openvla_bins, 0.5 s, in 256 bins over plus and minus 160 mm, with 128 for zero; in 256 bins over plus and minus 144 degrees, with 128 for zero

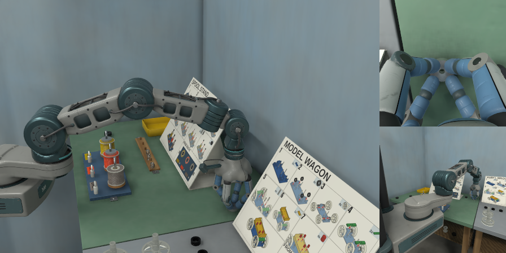R 132 233 1303, 0 92 39, 46 -35 82, 19, tips 0 -19 156, 17 0 157, 0 19 156, -21 0 157. Base. Camera 1544, 0 -92 -39

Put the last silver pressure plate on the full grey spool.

112 103 123 128 128 128 0 128 128 128 129 128 128 128 128 128 127 128 128 128 128 128
